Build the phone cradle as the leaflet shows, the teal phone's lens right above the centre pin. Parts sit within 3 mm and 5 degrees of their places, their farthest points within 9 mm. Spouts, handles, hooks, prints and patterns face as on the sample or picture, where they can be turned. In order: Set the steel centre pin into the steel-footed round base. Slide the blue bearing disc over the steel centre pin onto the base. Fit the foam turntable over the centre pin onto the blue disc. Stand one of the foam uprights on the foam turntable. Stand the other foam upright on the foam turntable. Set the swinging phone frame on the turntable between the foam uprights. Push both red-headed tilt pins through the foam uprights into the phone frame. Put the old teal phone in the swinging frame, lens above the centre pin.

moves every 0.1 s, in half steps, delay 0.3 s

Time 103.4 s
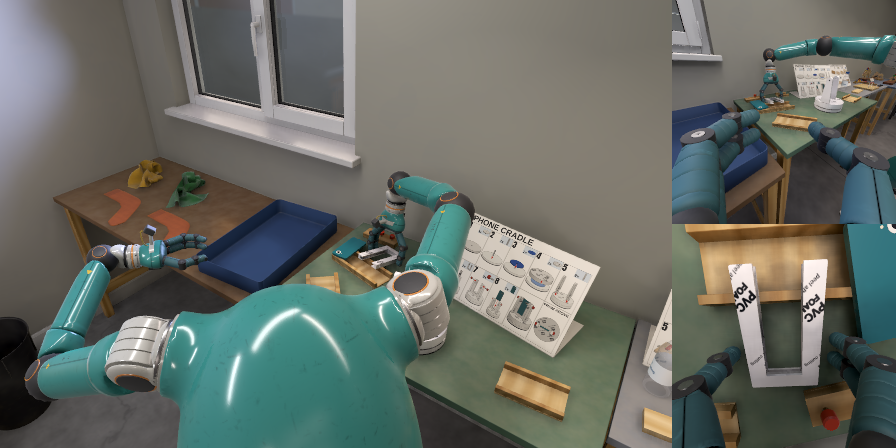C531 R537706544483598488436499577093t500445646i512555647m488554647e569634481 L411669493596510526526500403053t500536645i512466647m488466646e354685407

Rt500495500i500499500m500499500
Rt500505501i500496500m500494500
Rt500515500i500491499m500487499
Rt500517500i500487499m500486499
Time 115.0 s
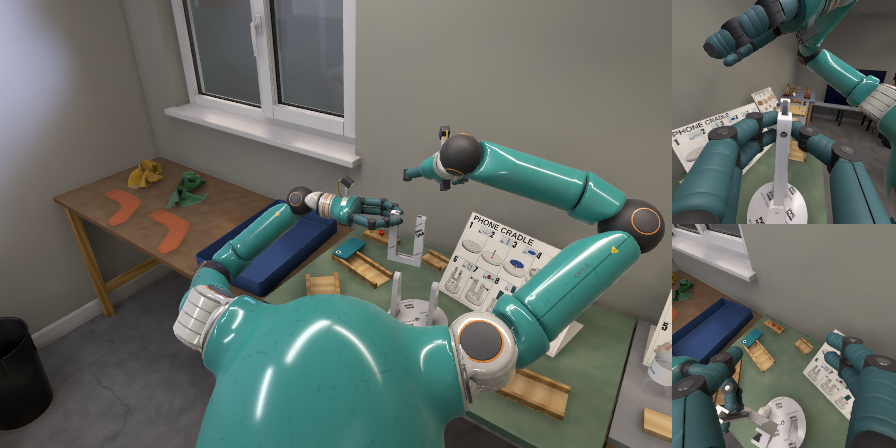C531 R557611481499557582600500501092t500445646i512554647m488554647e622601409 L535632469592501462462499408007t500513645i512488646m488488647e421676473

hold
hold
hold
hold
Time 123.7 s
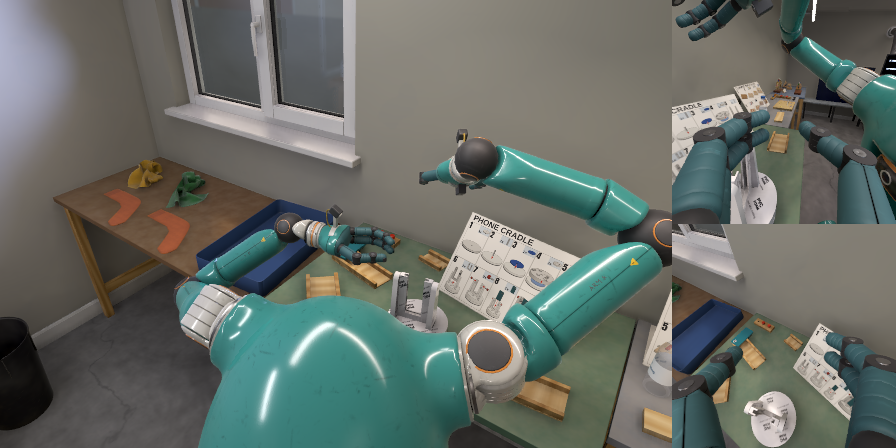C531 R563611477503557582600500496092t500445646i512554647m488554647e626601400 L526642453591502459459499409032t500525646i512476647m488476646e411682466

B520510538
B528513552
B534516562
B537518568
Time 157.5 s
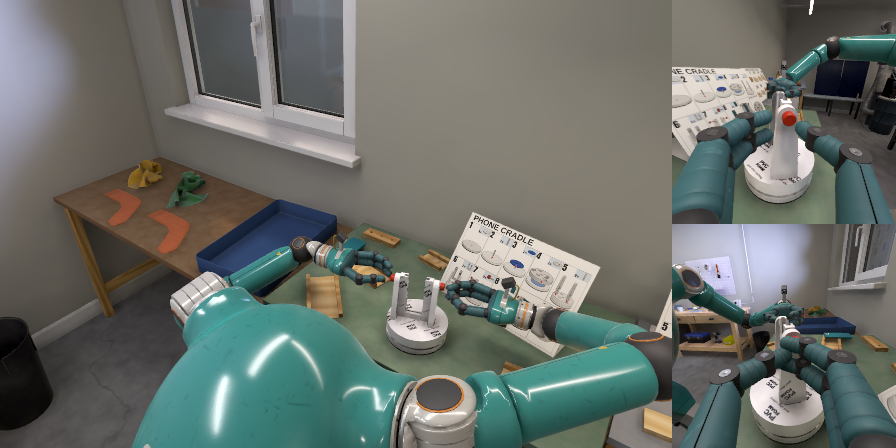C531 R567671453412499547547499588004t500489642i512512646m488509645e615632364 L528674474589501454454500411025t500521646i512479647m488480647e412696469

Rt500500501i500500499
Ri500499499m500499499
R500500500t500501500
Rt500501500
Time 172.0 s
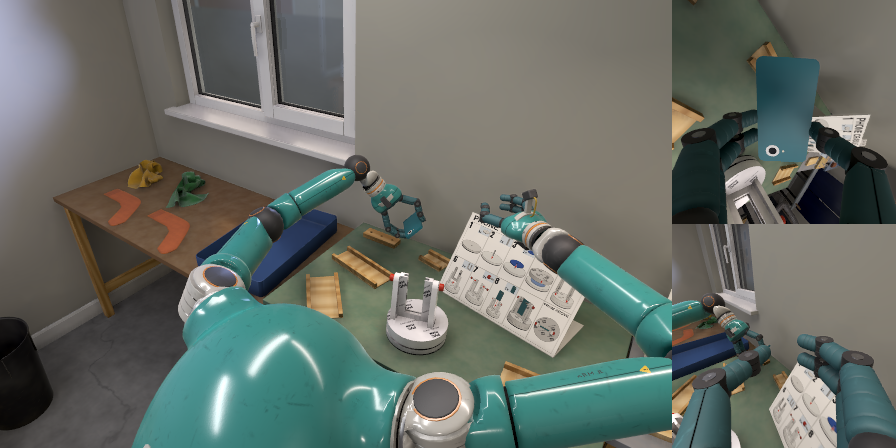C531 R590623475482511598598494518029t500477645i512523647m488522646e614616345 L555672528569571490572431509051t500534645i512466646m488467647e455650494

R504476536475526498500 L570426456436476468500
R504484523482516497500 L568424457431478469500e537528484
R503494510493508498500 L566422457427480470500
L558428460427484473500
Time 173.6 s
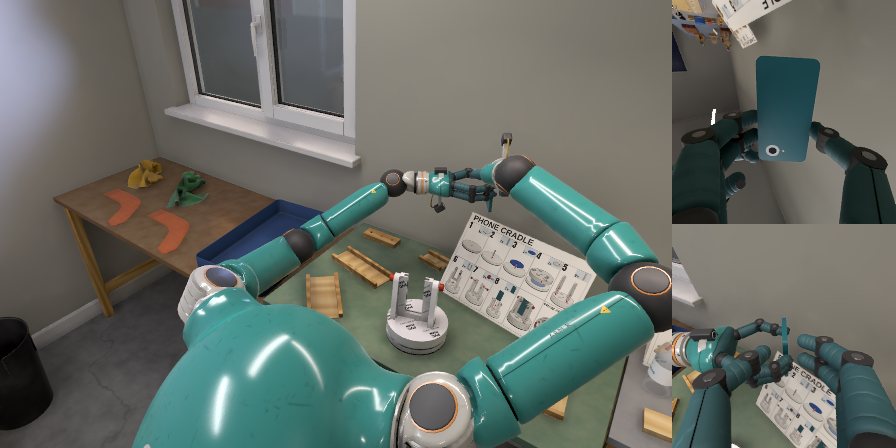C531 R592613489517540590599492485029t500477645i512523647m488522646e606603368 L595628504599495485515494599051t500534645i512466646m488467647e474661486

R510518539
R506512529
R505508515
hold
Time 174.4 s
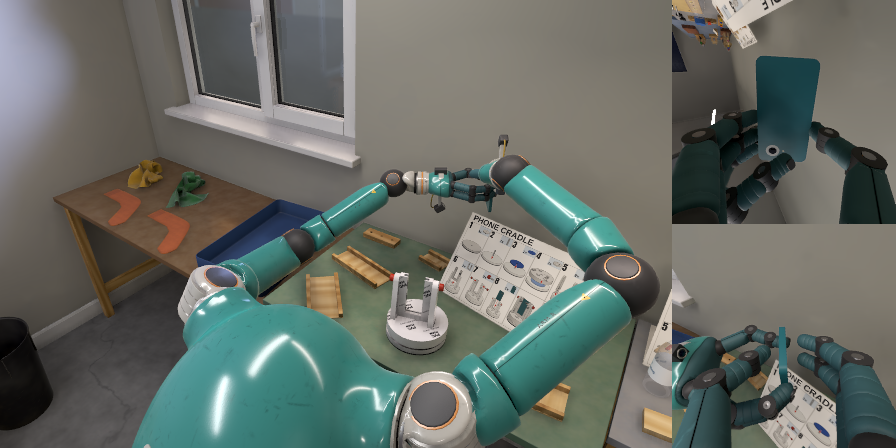C531 R595618502517541589599493485029t500477645i512523647m488522646e603606378 L595628504599495485515494599051t500534645i512466646m488467647e474661486

Rt500504500i500495500m500496500
hold
Rt500504500i500495500m500496500
Rt500504500i500495500m500495500
Rt500504500i500495500
Rt500504500i500495500m500495500
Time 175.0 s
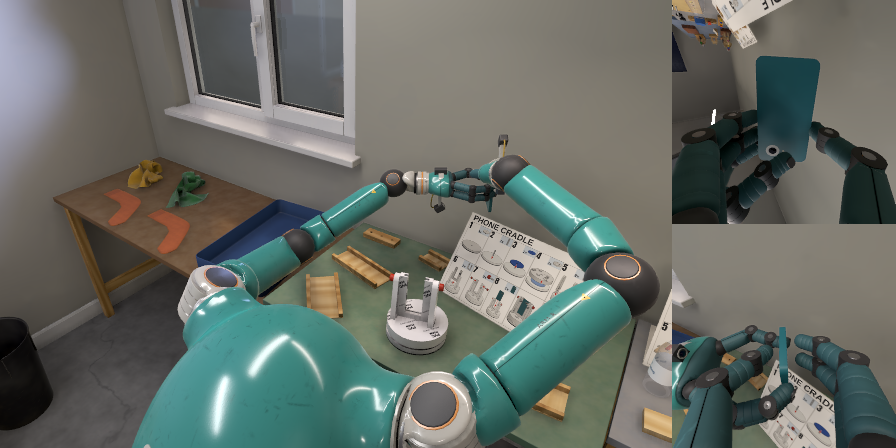C531 R595618502517541589599493485022t500480645i512519647m488519646e603606378 L595628504599495485515494599051t500534645i512466646m488467647e474661486

Rt500504500i500495500m500495500
Rt500504500i500495500m500495500
Rt500504500i500495500m500495500
Rt500504500i500495500m500495500
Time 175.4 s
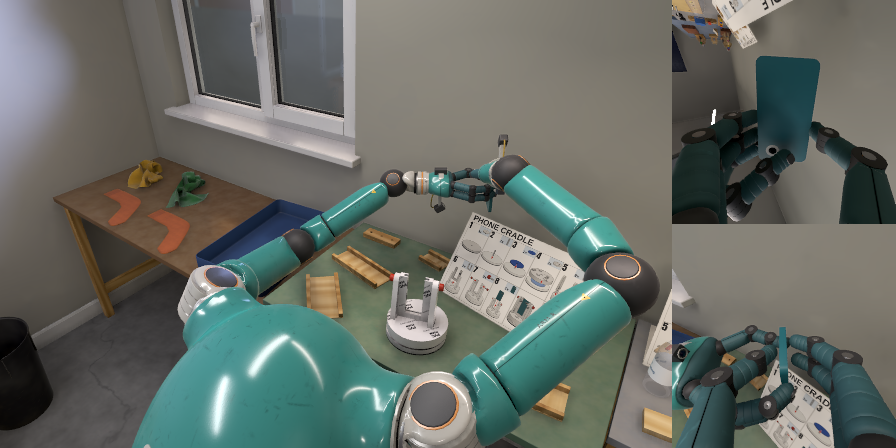C531 R595618502517541589599493485012t500484645i512513647m488515646e603606378 L595628504599495485515494599051t500534645i512466646m488467647e474661486

Rt500502500i500499500m500495500
Rt500504498i500496498m500497498
Rt500514493i500488494m500490495
Rt500523487i500481490m500483491
Rt500525485i500479489m500481490
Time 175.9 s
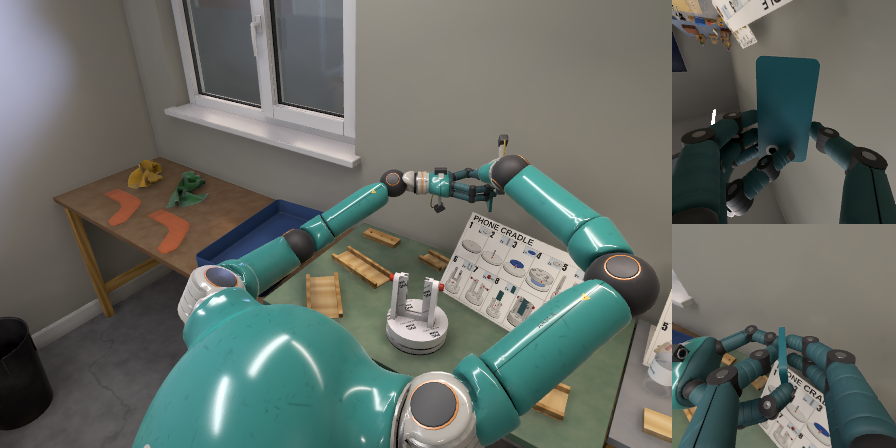C531 R595618502517541589599493484005t500488646i512509647m488509647e603606378 L595628504599495485515494599051t500534645i512466646m488467647e474661486

Rt500524486
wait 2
Lt500492499i500506499m500507499
Lt500501500i500501500m500501500
Lt500502500i500499500m500499500
Lt500503500i500497500m500497500
Lt500503500i500496500m500496500
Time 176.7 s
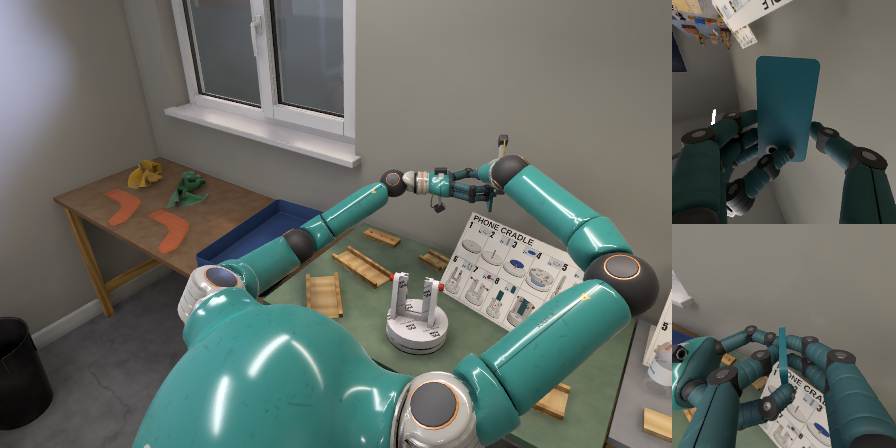C531 R595618502517541589599493484001t500490644i512508646m488508646e603606378 L595628504599495485515494599051t500535645i512466646m488466647e474661486

Lt500507500i500492500m500492500
Lt500507500
hold
hold
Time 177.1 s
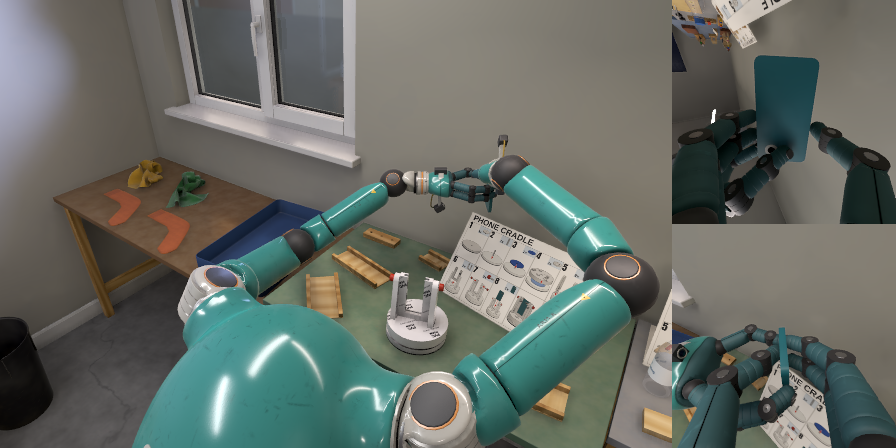C531 R595619502517541589599493485001t500490644i512508646m488508646e603606378 L595628504599495485515494599058t500538645i512462647m488462647e474661486

hold
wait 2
R522490492498496501500e504494486 L477502504
R547478481497492500500 L453504506506500500500
R562460465499484498500 L440502510525502505500
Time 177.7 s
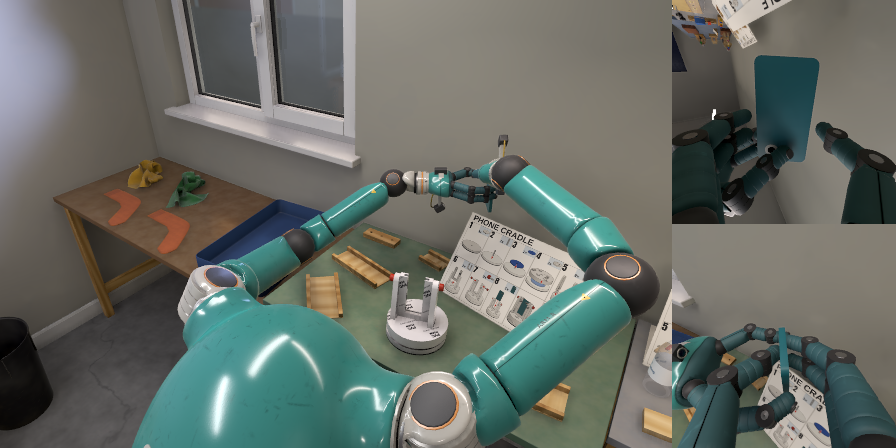C531 R595618502517541589599493485001t500490644i512508646m488508646e603606378 L595628504599495485515494599070t500544645i512457647m488457647e474661486

R569448451498474501500 L440500510546506508500
R558438442497462503500e522528468 L451496508560508509500
R544438438496454501500e515530484 L463496506566508509500
R507446447497446500500 L467494505571508512500
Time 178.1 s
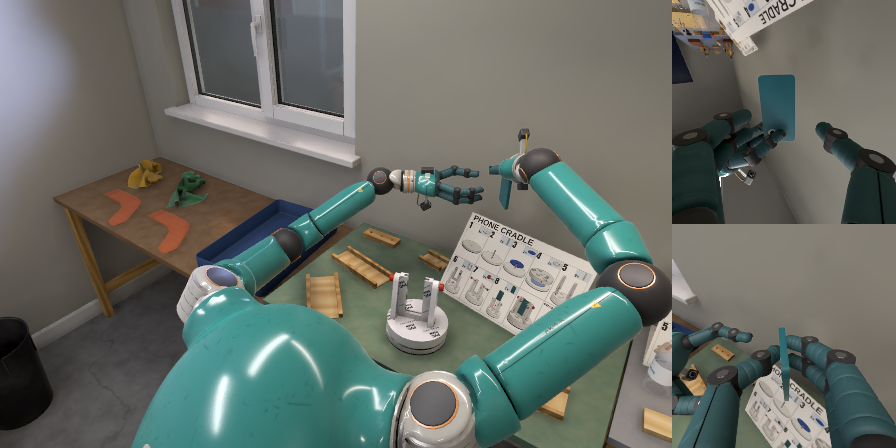C531 R605613496509543590600493493001t500490644i512508646m488508646e605606373 L585629506599499484516482597070t500544645i512457647m488457647e467662488

R453454461498436501500 L464494504578510514500
R407476477498436501500 L460494506584510515500
R387498489497442500500 L458494507585512516500
R383522490497450500500 L459496504584512518500
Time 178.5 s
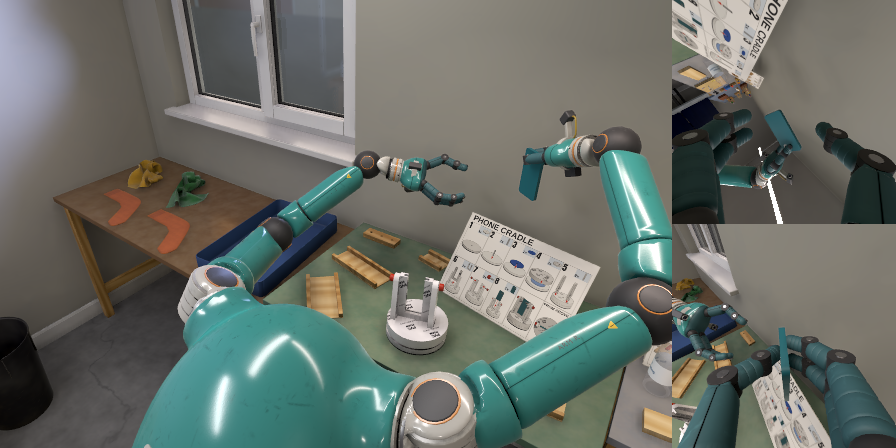C531 R610600484477544587596494529001t500490644i512508646m488508646e609611370 L576628507597517481525439575070t500544645i512457647m488457647e460656492

R385538486497456503500e502522514 L460494503582512519500
R393550476497460503500e507526499 L460496503581512520500
R400560467498462501500 L460496503581512523500
R411570461497466500500 L460498503579512524500
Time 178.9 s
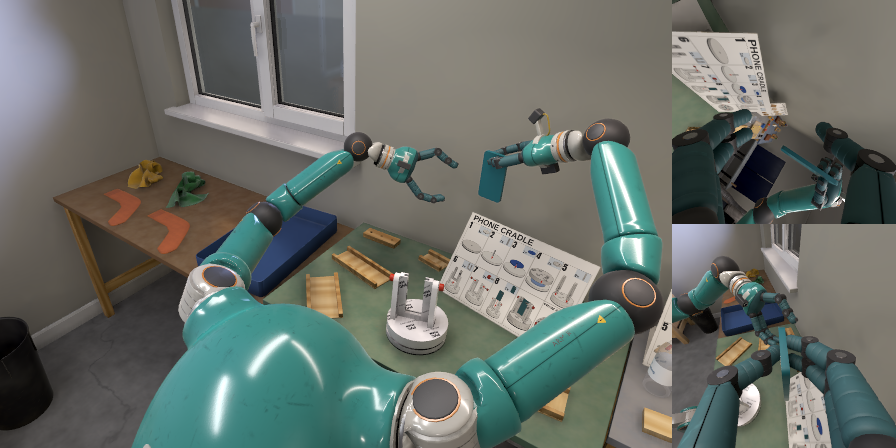C531 R586601480444545569576495565001t500490644i512508646m488508646e607613377 L567628508592539491540411523070t500544645i512457647m488457647e454646494

R417574456498468501500 L459494504580512526500
R424576455498470501500 L457498502577510528500
R429572458498474501500 L457498502576508533500
R442566466498480501500 L457498502574508534500
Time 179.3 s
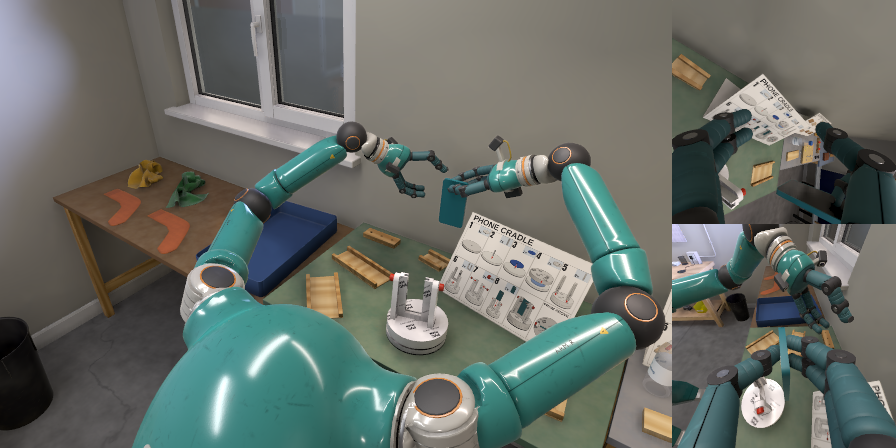C531 R564615472428546551556497583001t500490644i512508646m488508646e609620377 L558627510583554511554423467070t500544645i512457647m488457647e448637495

R458560476498486501500e506522492 L459498504567508535500
R474552485500492500500e505518493 L463498503557506533500
R489542494 L470498502546504526500
R499530498 L480500501531502518500
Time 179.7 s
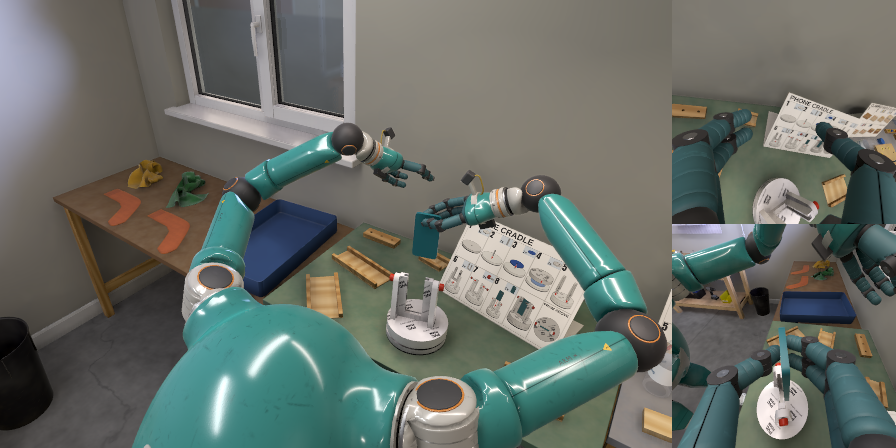C531 R550630464420546538542498591001t500490644i512508646m488508646e612630374 L548626511571559539564468431070t500544645i512457647m488457647e442629495

hold
R500502500
hold
hold
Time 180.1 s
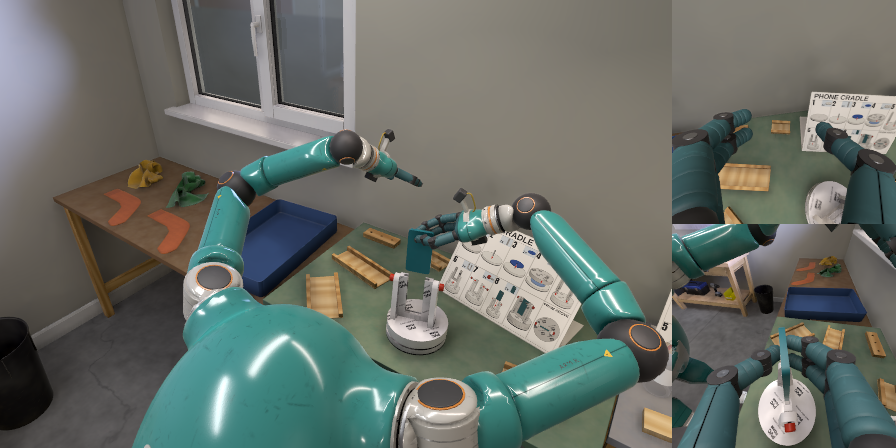C531 R548638463419546536539498592001t500490644i512508646m488508646e613634373 L543626512562557554565501424070t500544645i512457647m488457647e440624494

hold
R500506500
R500512500499502498500
R500514500
R500512500502502499500
R500508500
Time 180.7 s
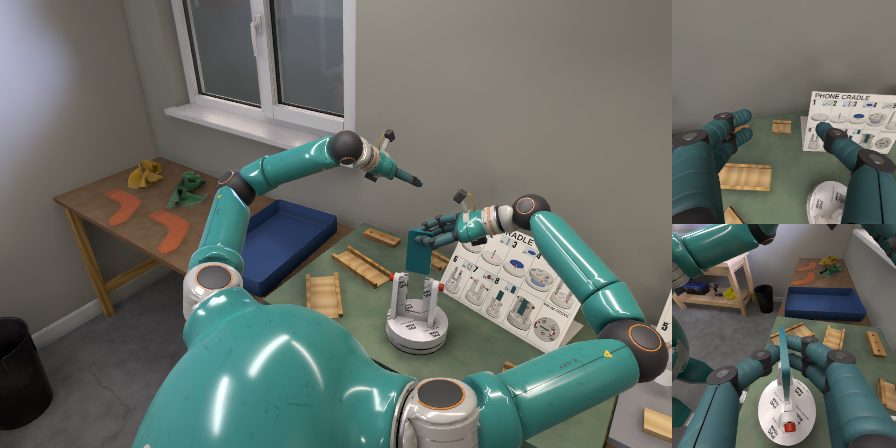C531 R548639463419546536539498592001t500490644i512508646m488508646e613634373 L543626512562557554566500424070t500544645i512457647m488457647e440624494

R500502500
R500500500
hold
hold
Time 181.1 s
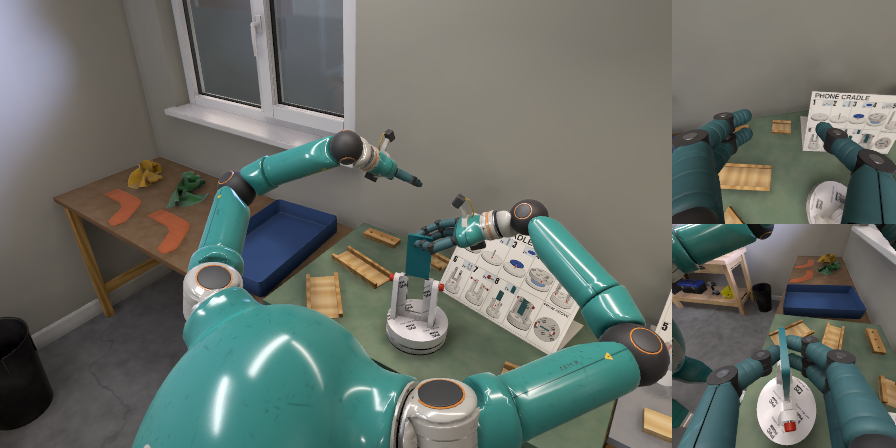C531 R548641463420547537541497591001t500490644i512508646m488508646e613635372 L543626512562557554566500424070t500544645i512457647m488457647e440624494

R500506500501500502500
R500512500501502504500t500523488m500480490
R500512500
R500508500
R500508500
R500508500
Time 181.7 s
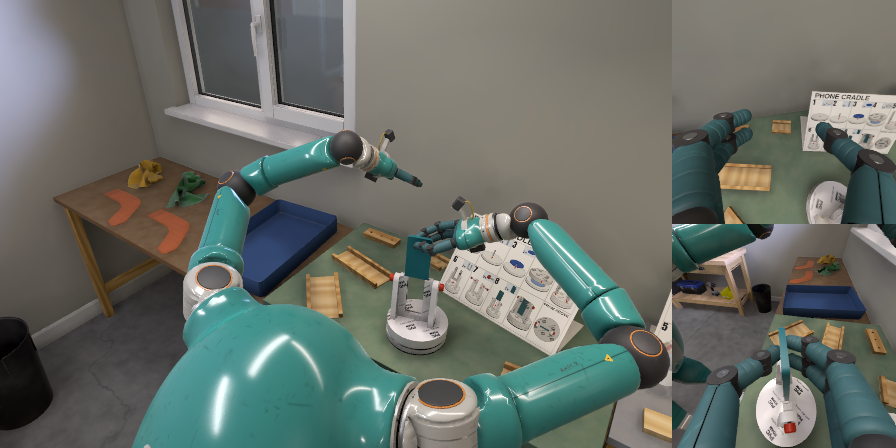C531 R548643463419546538541497591001t500490644i512508646m488508646e613636371 L543626512562557554566500424070t500544645i512457647m488457647e440624494

hold
hold
hold
R500512500
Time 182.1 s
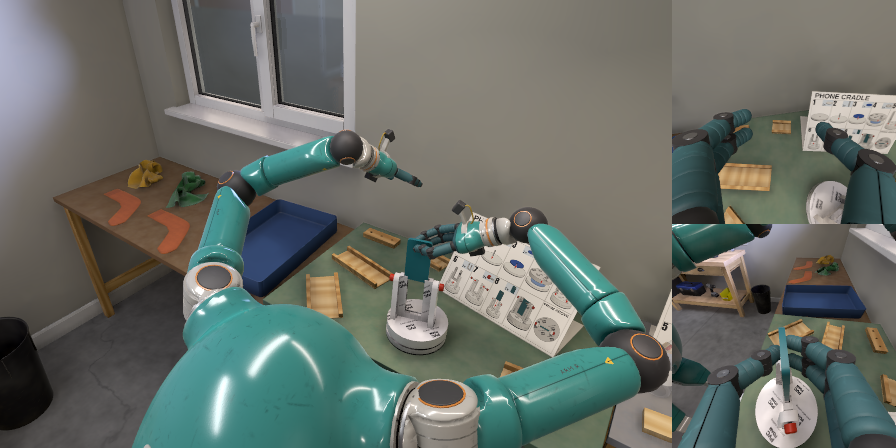C531 R548645463419545538542497591001t500490644i512508646m488508646e614637371 L543626512562557554566500424070t500544645i512457647m488457647e440624494

R500528500
R500542500
R500546500e502518493
R500554500e500522497
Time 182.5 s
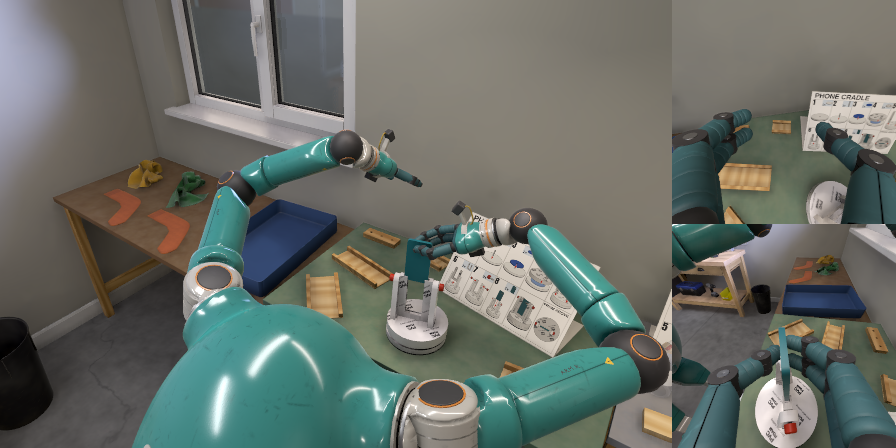C531 R548646463419545538542497591001t500490644i512508646m488508646e614638371 L543626512562557554566500424070t500544645i512457647m488457647e440624494

R500560500e500526497
R500562500e500528494
R500554500
R500542500500498500500
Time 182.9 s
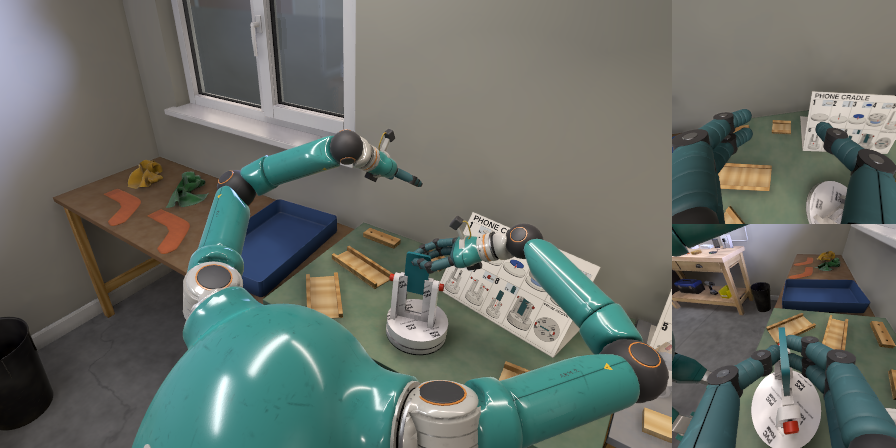C531 R548656463419545538542497591001t500490644i512508646m488508646e614642370 L543626512562557554566500424070t500544645i512457647m488457647e440624494

R500532500
R500518500
hold
hold
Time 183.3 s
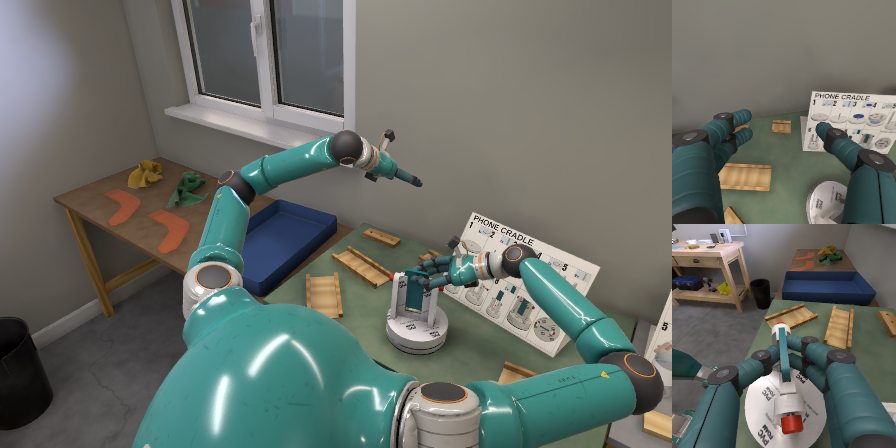C531 R548667463419545538541497591001t500490644i512508646m488508646e614648369 L543626512562557554566500424070t500544645i512457647m488457647e440624494

hold
R500502500
R500506500
R500508500
R500508500
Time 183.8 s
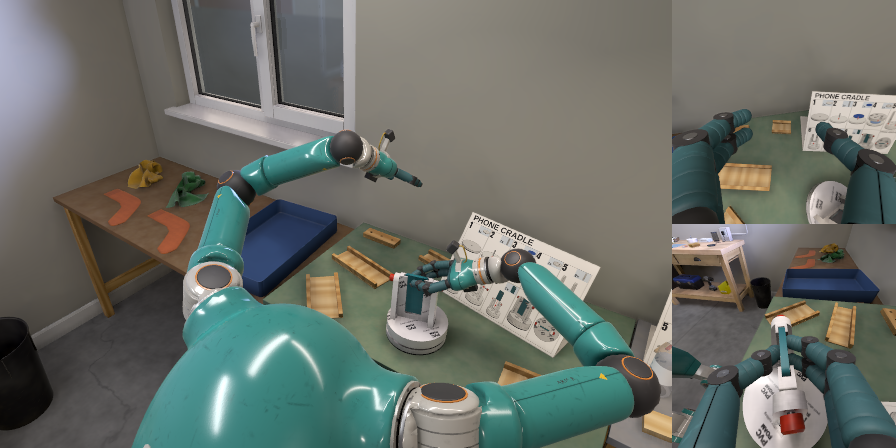C531 R548670463419545538541497591001t500490644i512508646m488508646e614650369 L543626512562557554566500424070t500544645i512457647m488457647e440624494

hold
hold
Rt500518491i500484493m500485493
Rt500506498i500494498m500495498
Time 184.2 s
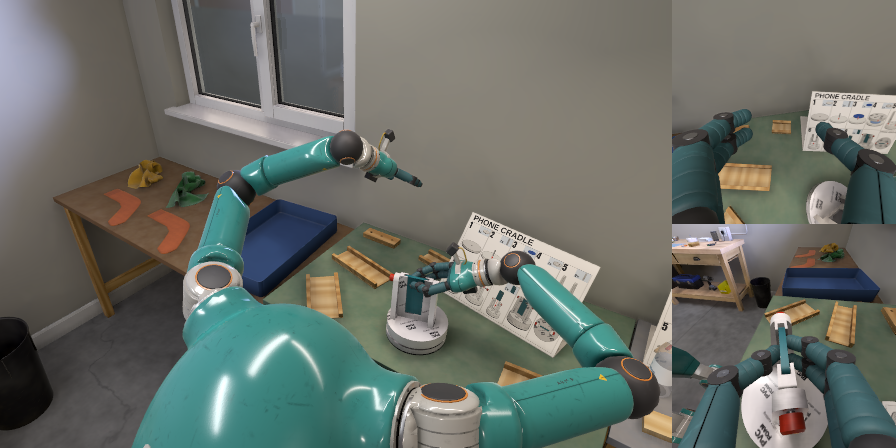C531 R548671463419545538541497591001t500490644i512508646m488508646e614650369 L543626512562557554566500424070t500544645i512457647m488457647e440624494

Rt500499500i500501500m500501500
Rt500498500i500502500m500502500
Rt500497500i500503500m500503500
Rt500496500i500504500m500504500
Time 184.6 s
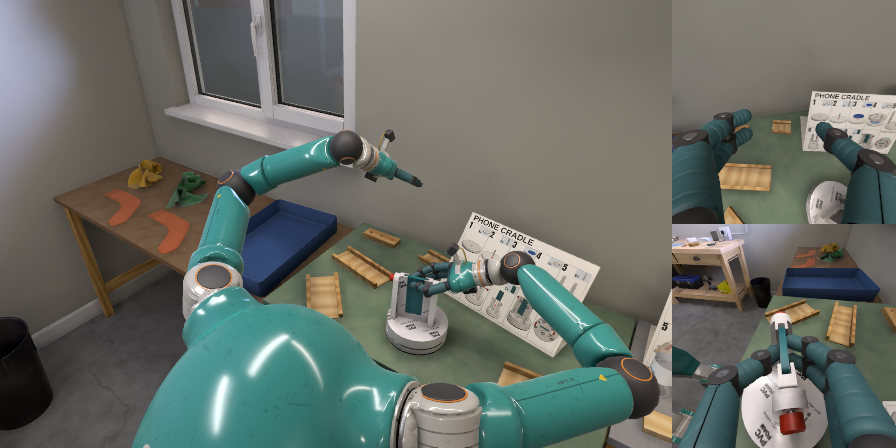C531 R548671463419545538541497591002t500489645i512509647m488509646e614650369 L543626512562557554566500424070t500544645i512457647m488457647e440624494

Rt500488500i500511500m500511500
Rt500491500
hold
R500500500i500504500
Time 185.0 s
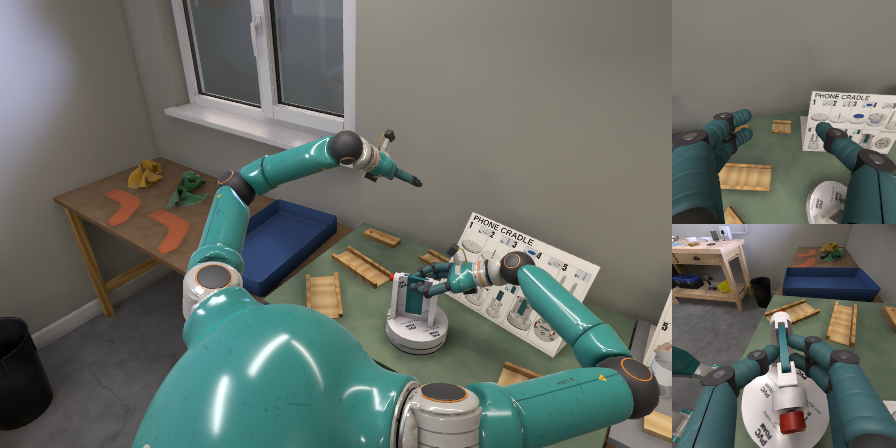C531 R548671463419545538541498591011t500485645i512513647m488513646e614651369 L543626512562557554566500424070t500544645i512457647m488457647e440624494

hold
hold
R500500500501498504500t500495501i500505500m500505501 L495510494497512505500t500496500i500504500m500504500
R500500500502498506500t500487501i500513500m500513501 L488520486495524510500t500488500i500512500m500512500
R498500501504500507500t500479500i500520500m500521500 L484528482492536512500t500488500i500512500m500512500
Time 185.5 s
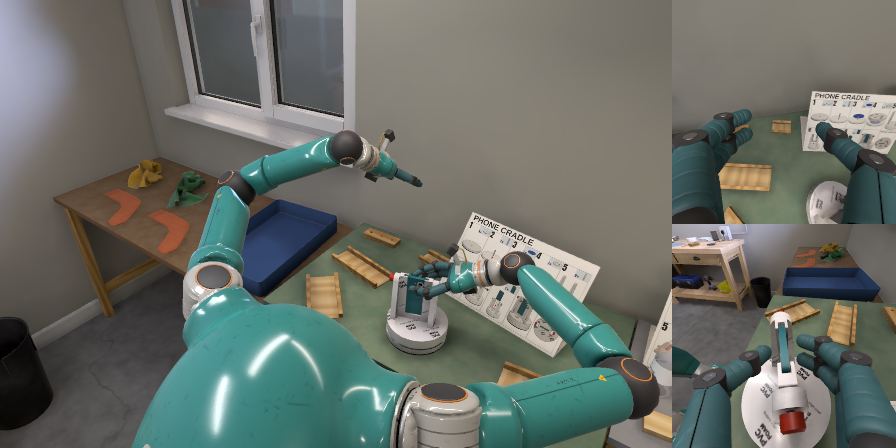C531 R548671463419545538541497591027t500477645i512522647m488522646e614651369 L543626512562557554566500424070t500544645i512457647m488457647e440624494

R498500501503500510500t500481500i500519500m500519500 L482534476490546513500t500488500i500512500m500512500
R498502501503498513500 L478542471488554510500t500492500
R498502501506498513500 L474546467485558507500t500491498i500507499m500507499
R498502501506498516500 L471552464484560500500t500497500i500503500m500503500
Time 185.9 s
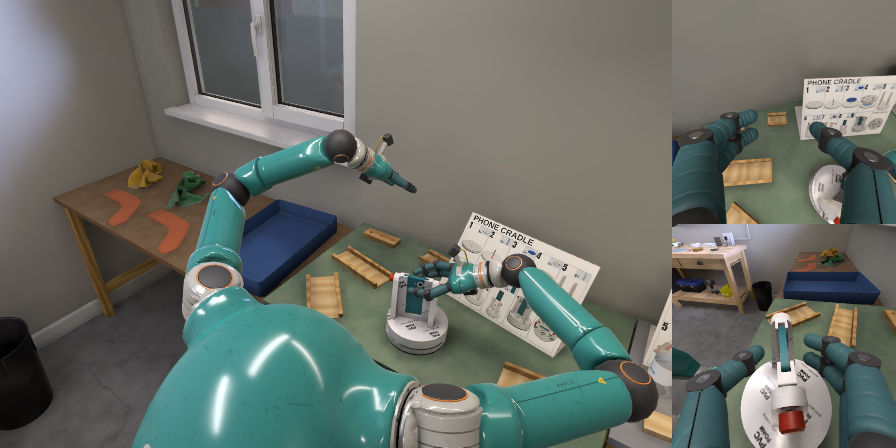C531 R548671463417542538540497591050t500466646i512533647m488533647e613653369 L541630509566562542553501415053t500535646i512465647m488465647e435626494

R500500500507498518500 L472556461484560490500t500494499i500505499m500505499
R498500501507498518500 L470560460483558480500t500482494i500514496m500515496
R498502501507498518500e487548500 L469562458484554472500t500497500i500503500m500503500
R497502500506496519500e481556503 L468566454484546463500t500489497i500510498m500510498
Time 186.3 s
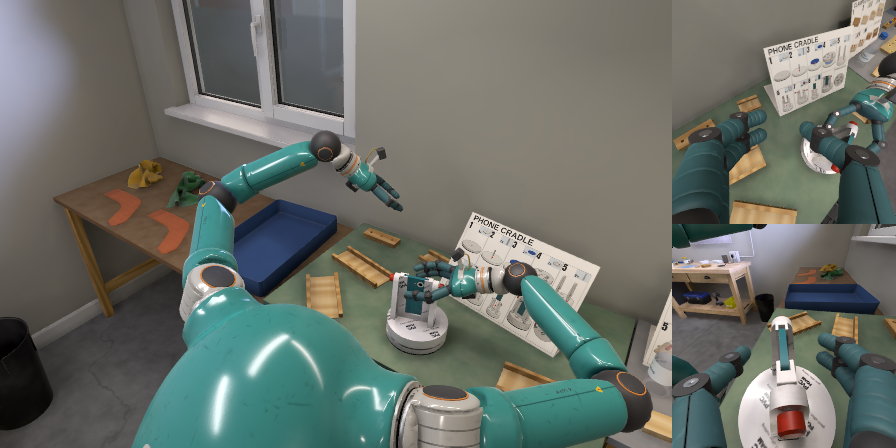C531 R548671463413531538539498592074t500454646i512545647m488545647e612659368 L536640501573569506514494401035t500526645i512474646m488474646e426632494

R497502500506498519500e480556501 L467570452485536455500t500510503i500495502m500494502
R498500501506498516500 L467570452489522451500e435592461
R498502501506498513500e481540503 L467570452491510450500e436602450
R498500501505498512500 L471568451497500450500t500504501e445616436
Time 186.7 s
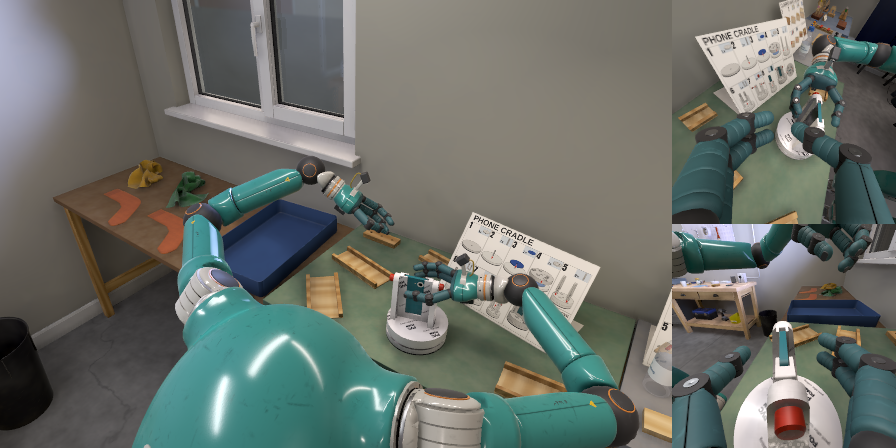C531 R547671464409518537538499593074t500454646i512545647m488545647e610668368 L529653491579552469473484405017t500516643i512481645m488482645e415647491

R498502501503498510500e481534503 L477570449499492450500e456636419
R500500500503498510500 L494554453500488460500e479622423
R497502500503500510500e483530502 L518530466500490479500e506574458
R500500500504500507500 L529512478
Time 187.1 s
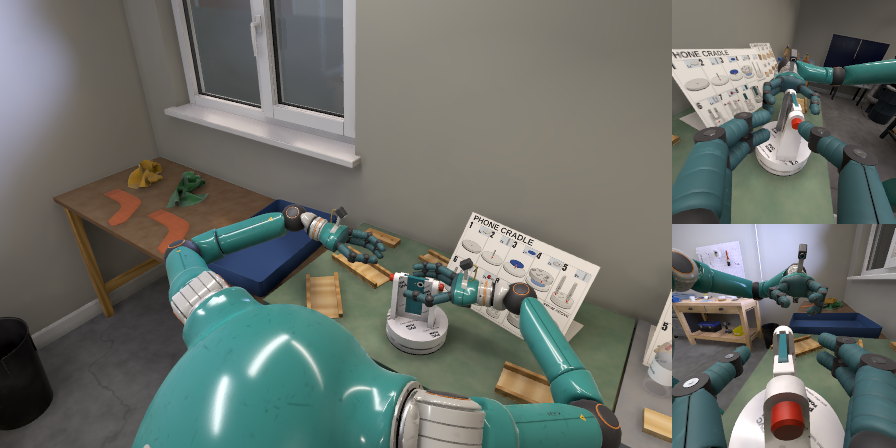C531 R547671464407507536536499593074t500454646i512545647m488545647e606677369 L523667480589519458459492409030t500524645i512477646m488477646e402670480

L516504488502500499500
hold
hold
hold
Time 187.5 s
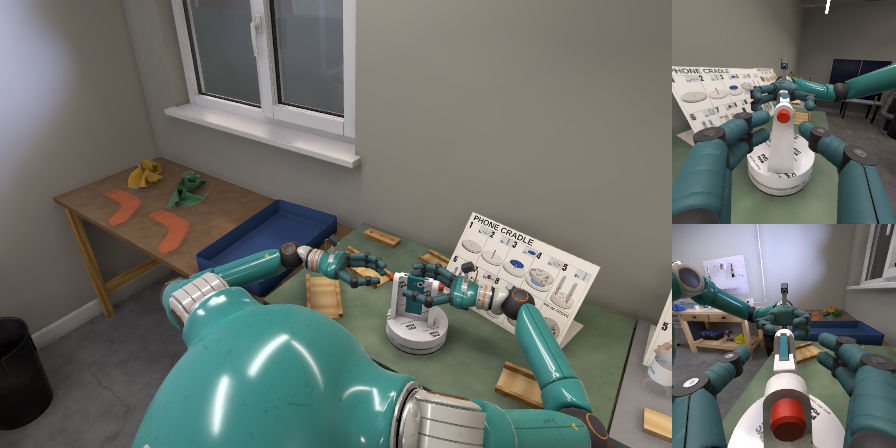C531 R547671464407499536536499593074t500454646i512545647m488545647e603682369 L525674472593501464464500407031t500525645i512477646m488477646e401687470

hold
hold
L501502502
hold
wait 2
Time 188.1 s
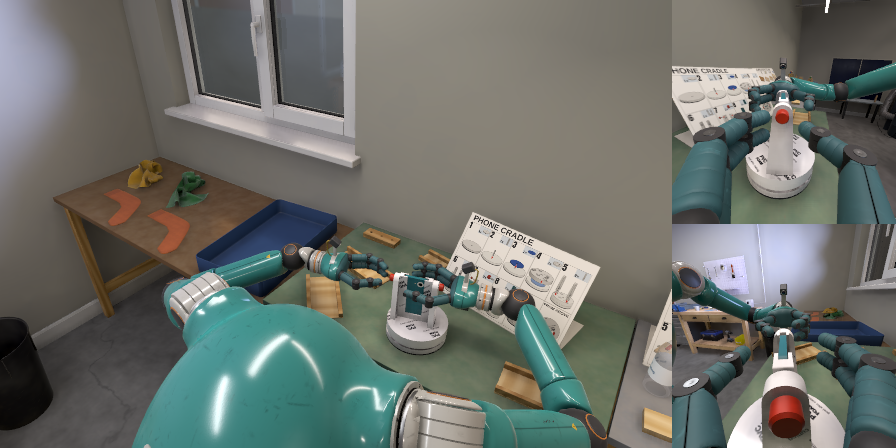C531 R547671464407499536536499593074t500454646i512545647m488545647e603682369 L526674472593501464464500407031t500525645i512477646m488477647e401687470

R494500502 L510500497
R490500503 L519498491499498498500
R488500505499500498500 L525498489
R490500503 L523498490
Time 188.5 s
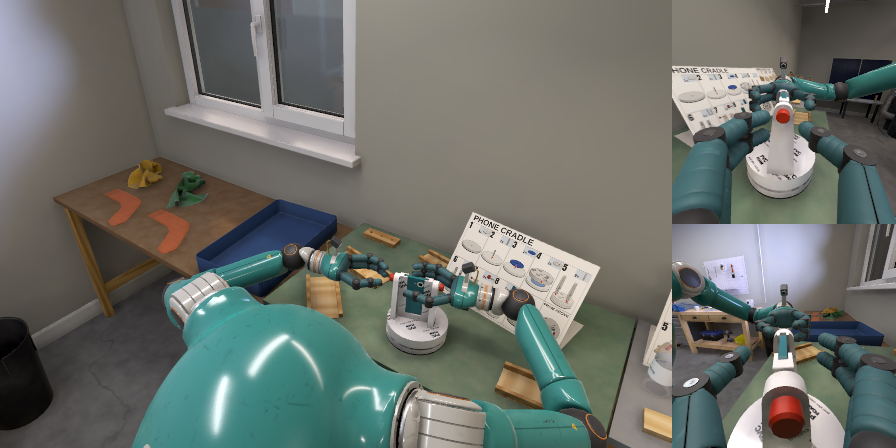C531 R547671464407499536536499593074t500454646i512545647m488545647e603682369 L526674472593501464464500407031t500525645i512477646m488477647e401687471

hold
L504500499
L500500500
hold
